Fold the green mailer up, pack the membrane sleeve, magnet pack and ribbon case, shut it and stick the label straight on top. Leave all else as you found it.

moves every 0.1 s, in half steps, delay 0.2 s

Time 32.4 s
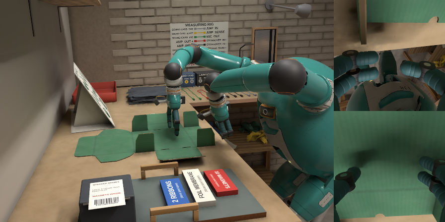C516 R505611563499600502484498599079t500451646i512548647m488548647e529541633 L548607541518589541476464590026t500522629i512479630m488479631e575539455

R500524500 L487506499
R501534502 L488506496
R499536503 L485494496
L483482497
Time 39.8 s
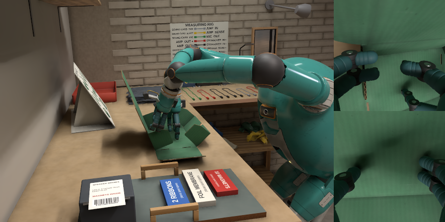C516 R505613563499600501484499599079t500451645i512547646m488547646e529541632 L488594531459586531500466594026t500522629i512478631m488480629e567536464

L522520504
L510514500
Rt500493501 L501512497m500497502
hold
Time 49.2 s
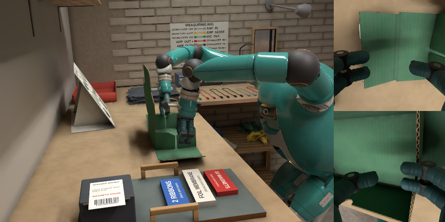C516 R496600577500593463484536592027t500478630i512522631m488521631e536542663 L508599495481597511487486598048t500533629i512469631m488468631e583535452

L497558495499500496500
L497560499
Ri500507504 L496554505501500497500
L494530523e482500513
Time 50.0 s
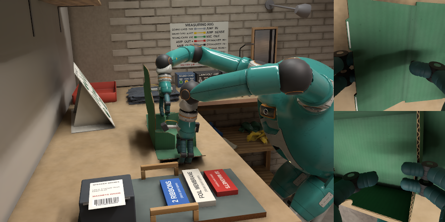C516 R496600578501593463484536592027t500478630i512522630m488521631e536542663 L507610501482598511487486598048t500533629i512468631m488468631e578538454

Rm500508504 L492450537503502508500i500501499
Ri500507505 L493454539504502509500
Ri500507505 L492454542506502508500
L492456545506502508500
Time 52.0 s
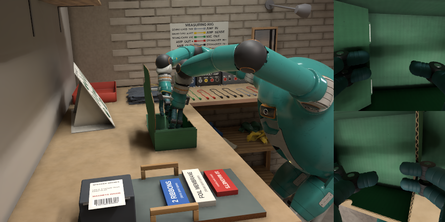C516 R496600578500593463484536592026t500478630i512520631m488521631e536542662 L500601546473596506487490599047t500533629i512468631m488470630e558529484

L500448486519506504500m500498501
L501430470525506505500m500497501
L504426453527506503500e553496425
L507432439528508502500e561504419
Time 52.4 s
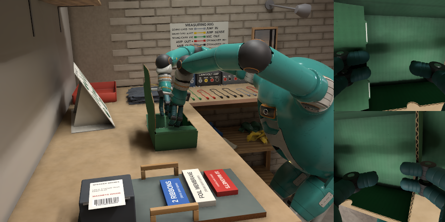C516 R496600578500593463484536592026t500478630i512521631m488521631e536542663 L501590542471594520491477597048t500533629i512468631m488468631e563528475

Ri500510505 L509442428529508504500m500499500e564516417
L510458416529508504500
L511474407529508504500m500500499
L511492410527508503500
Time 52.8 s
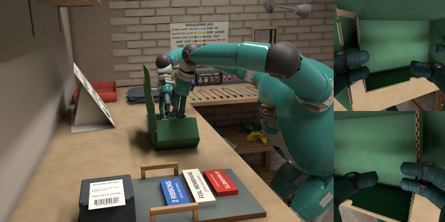C516 R496600578500593463484536592026t500478630i512521631m488521631e536542663 L504578525470586542498456590049t500533629i512468631m488467631e578531457

L509506421524506503500m500501500
Ri500509505 L505526433523506501500
L504544446521506502500
L503560462518504502500
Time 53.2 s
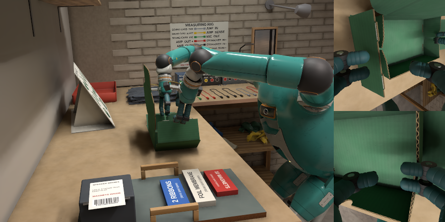C516 R496600578500593463484536592027t500478630i512521631m488521631e536542663 L507580509470576558504440580048t500533629i512468631m488468631e590540445

L500570478516504501500e515522487
L497570495513504501500
L494562509510502500500
L494548526507502503500
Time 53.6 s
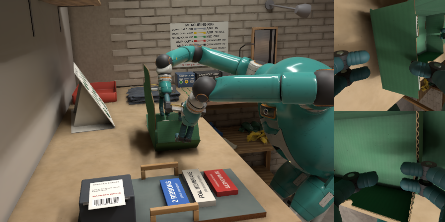C516 R496600578500593463484536592027t500478630i512521631m488521631e536542663 L508593505471569566507432573048t500533629i512468631m488468631e594546442

L494530541505502504500
L493516553505502504500
L490508560503500505500
L490500560499500506500
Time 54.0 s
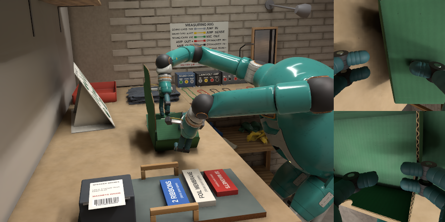C516 R496600578500593463484536592027t500478630i512521631m488521631e536542663 L507600514470565570510429570048t500533629i512468631m488468631e591549443

Rm500506503 L490494560496500508500t500500501
L490492556488496508500
Ri500508505 L487494545482494505500t500499501e474462525
L482500530472490505500e471448535
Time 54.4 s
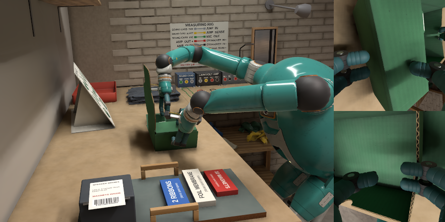C516 R496600578500593463484536592027t500478630i512521631m488521631e536542663 L505598526466566567513432572048t500533630i512468631m488468631e585547446

L477508516461484507500t500499500
L474516508454480510500
Rm500507503 L470522506449476514500
L470532502446472518500
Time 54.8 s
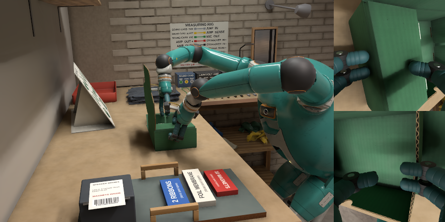C516 R496600578500593463484536592026t500478630i512521631m488521631e536542663 L500600531454580539506459591048t500533630i512468631m488468631e578534455

Ri500509505 L470536499445470523500
L469536497448468524500m500500499
L470528499454468522500t500500499
L480518499473478514500
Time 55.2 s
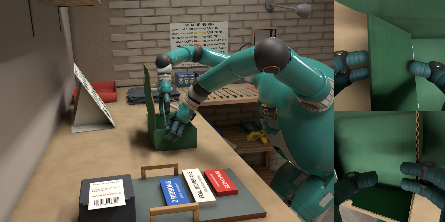C516 R496600578500593464484536592026t500478630i512521631m488521630e535542662 L493606530437578495488497599048t500533630i512468631m488468631e565526474

Rm500506503 L490508500491492504500m500501500
Lt500500501i500501499
hold
hold
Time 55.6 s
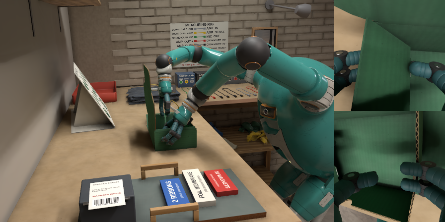C516 R496600578500593463484536592026t500478630i512521631m488521630e536542663 L492607530435574485481504598048t500533630i512468630m488468630e560526482

L496502498t500500501i500504500
L497502495503502501500t500496500i500503500m500503500
L498502494t500492498i500506498m500506498
L498502494503502501500t500488496i500508497m500509497
L498502494503504501500m500507498
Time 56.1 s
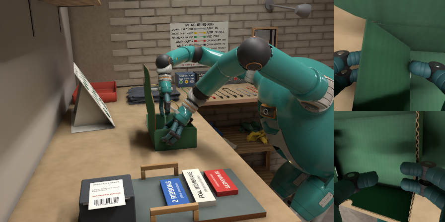C516 R496600578500593463484536592026t500478630i512521631m488521630e536542663 L492607529434574486482503598044t500531630i512471630m488471630e561527480

L498502494503504501500t500491497i500509498m500508498
Ri500510505 L498502494503502501500t500495499i500506499m500506499
Rm500505504 L498502494502502499500t500498500i500504500m500504500
L500502493503502498500t500498500i500503500m500504500
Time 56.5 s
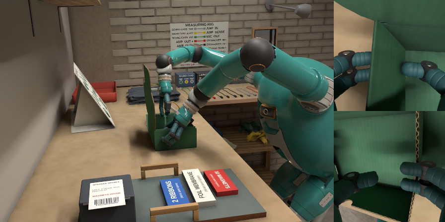C516 R496600578500593463484536592026t500478630i512521631m488521630e536542663 L492607527433574490485500599027t500522627i512478628m488478628e562527477

L499502491503502501500t500497499i500503500m500504500
L499502491503502501500t500495499i500504500m500504500
L497502492503502501500t500493497m500503499
L497504492t500492497i500504499m500503499
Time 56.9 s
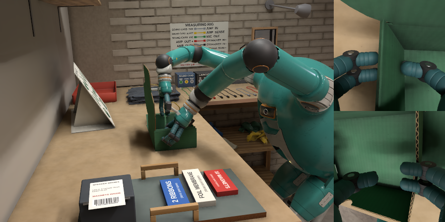C516 R496600578500593463484536592026t500478630i512521631m488521631e536542663 L493607527433574492486498599024t500522628i512481628m488482629e564528475

Lt500492496m500503499
Lt500489496i500506499m500506499
hold
Rm500507504 Lm500506499
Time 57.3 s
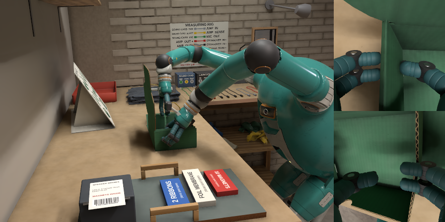C516 R496600578500593463484536592026t500478630i512521631m488520631e536542663 L493607526433574493487497599020t500521629i512484628m488484628e564528474

Lt500489495i500506498m500506498
Lt500488494i500506498m500506498
Rm500507503 Li500506498m500506498
hold
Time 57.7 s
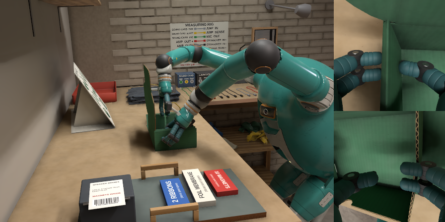C516 R496600578500593463484536592026t500478630i512521631m488521631e536542663 L493607526433574493487497599017t500519630i512485629m488485629e564528474

hold
L495510496
L497520495
L497528495
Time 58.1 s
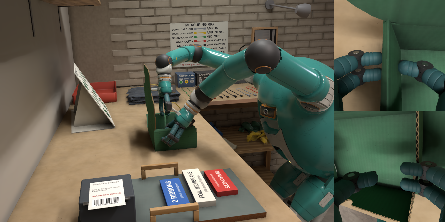C516 R496600578500593463484536592026t500478630i512521631m488521631e536542663 L493607526433574493487497599016t500519629i512485629m488485629e564528474

L497532495498498497500
L498530497t500492497i500506499m500506499
L499532496498498497500
Ri500510504 L499538496
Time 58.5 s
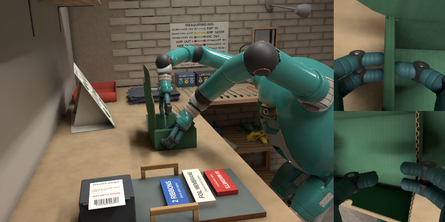C516 R496600578500593463484536592027t500478630i512521631m488521631e535542663 L492609525433574492486498599009t500513626i512487628m488487628e563529474

L498542497497498499500t500494498i500506498m500506498
R501532502498500494500 L498546497t500494498i500506498m500506498e484518511
L498550497497500502500m500507498
L498552497i500507498
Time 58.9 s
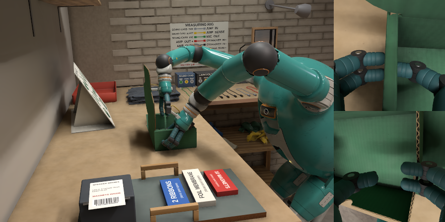C516 R496600578500593463483536592027t500478630i512522631m488522631e535542662 L493610525435575491485498599005t500510626i512488628m488488628e563529475

R502532499
Ri500508504
Rm500505503
R501532502
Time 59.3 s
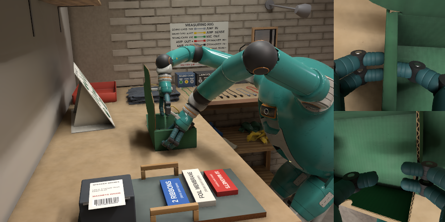C516 R496600578500593464483536592027t500478630i512522631m488522631e535542662 L493611525436577492485498599005t500510626i512488629m488488629e563529475

L497548495
L495548493
Ri500507504 L496548491
hold
L496548491
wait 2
Ri500507504 L495536493
L495524496
L494512499
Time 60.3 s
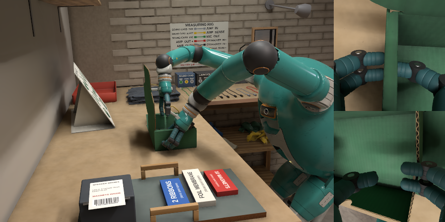C516 R496600578500593464483536592027t500478630i512521631m488521631e535542662 L493611525437577492485499599005t500510626i512488629m488488629e563529475

L494502502498502508500
L495502503t500494497i500508497m500508497
hold
hold
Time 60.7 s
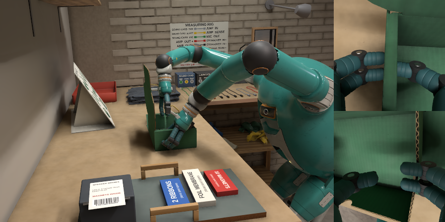C516 R496600578500593464484536592026t500478630i512521631m488521631e536542662 L493610525435576491485499599005t500510627i512488630m488488630e563529475

Lt500493497
L494504502t500495497i500506497m500506497
Rm500505504 L494502502t500498499i500502499m500502499
L494500502t500501500i500499500m500499500
L494498502498500504500t500502500i500498500m500498500
L494498502498498504500t500504500i500497500m500497500
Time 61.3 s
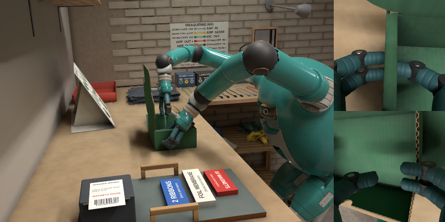C516 R496600578500593464484536592026t500478630i512521631m488521631e536542662 L493610525435575491485499599006t500511628i512488630m488488630e563529475

L497500502497496502500
Rm500506503 L496502501496496501500
Lt500500499
hold
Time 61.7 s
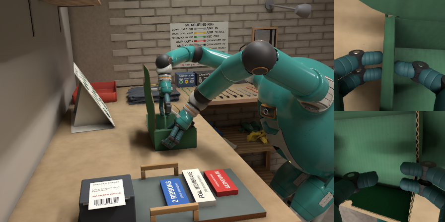C516 R496600578500593464484536592026t500478630i512521631m488520631e536542662 L493609526434574488483501599013t500515628i512485631m488485631e562528476

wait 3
Lt500499499
Rm500507503 L499504498
hold
Lt500498499
hold
hold
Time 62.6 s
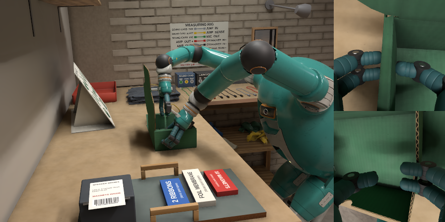C516 R496600578500593464484536592026t500478630i512521631m488521631e536542662 L493609525434574488483501599014t500515627i512485631m488485631e562528476

L498502497t500502502i500505500m500505500
hold
Li500505500m500505500
Lt500500501i500500499m500500499
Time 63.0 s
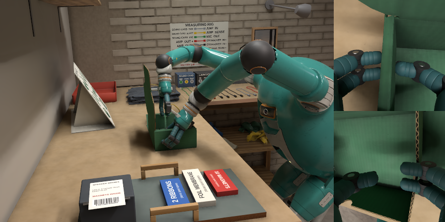C516 R496600578500593464484536592026t500478630i512521631m488521631e535542662 L493609525434574487483502599012t500516629i512487631m488487631e562528476

Ri500508505 Lt500495498i500502498m500502498
Lt500491496i500505497m500505497
L497506499t500490494i500507496m500507496
Rm500507503 L497510499t500492496
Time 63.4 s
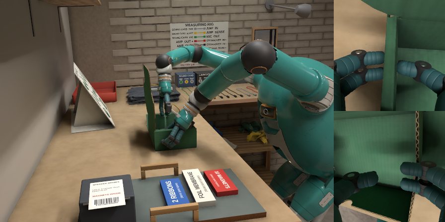C516 R496600578500593464484536592026t500478630i512521631m488521631e536542662 L493609525434574487483501599009t500514628i512488630m488488630e562528476

L497514499t500493497i500508497m500508497
L499520498e495506503
Rm500506503 L498526497e493508505
L498532497498500501500
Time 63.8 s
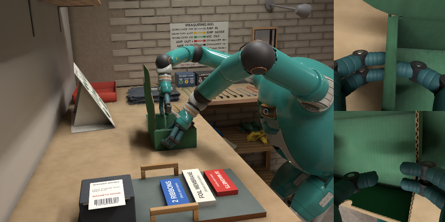C516 R496600578500593464484536592026t500478630i512521631m488522631e535542662 L493610525434574487483501598005t500511627i512490629m488490630e562529476

L498538494
L498542494
L498542494
Ri500509504 L498542494498500501500
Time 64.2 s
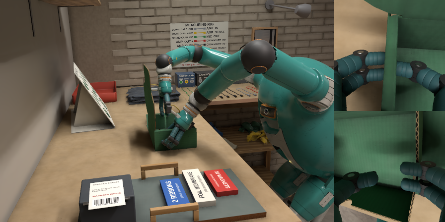C516 R496600578500593464483536592026t500478630i512521631m488522631e535542662 L493610525435575487483502598005t500511627i512490629m488490630e562529477

hold
Rm500505503
hold
L497544492
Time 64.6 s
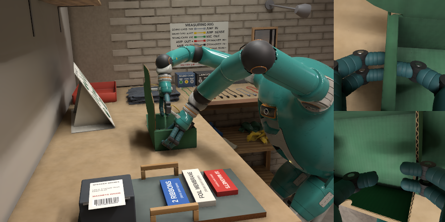C516 R496600578500593464483536592027t500478630i512521631m488522631e535542662 L493610525435575487483501598005t500511627i512490629m488490630e562529477

L499548491
hold
hold
hold
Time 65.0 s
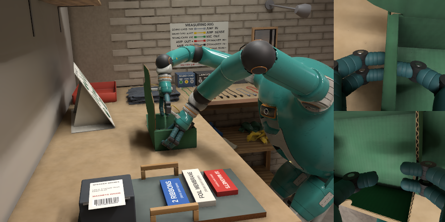C516 R496600578500593464483536592027t500478630i512521631m488521631e535542662 L493610525436576488483501598005t500511627i512490629m488490630e562529477

L497548492495498503500
Lt500495498i500506498m500506498
L497548492493498505500t500496498
Li500505498m500505498
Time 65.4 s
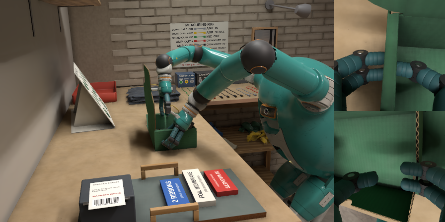C516 R496600578500593464483536592027t500478630i512521631m488521631e535542662 L493611525436576487482502598005t500511627i512490630m488490630e562529477

Rm500504504 Lt500496499
Lt500497499
Ri500508503m500504503
Rm500505503 Li500504499
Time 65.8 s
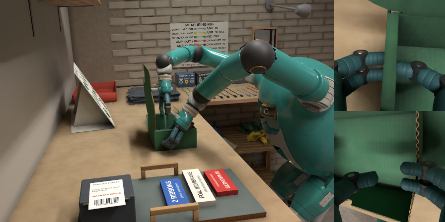C516 R496600578500593464483536592026t500478630i512521631m488520631e535542662 L493611525437576487482502598005t500512627i512490630m488490630e562529477

hold
Rm500506503 Lm500504498
L495546493
L497536495496498508500
L495524496498500508500
Rm500507503 L494512499500502510500
Ri500508504 L496504501501504509500
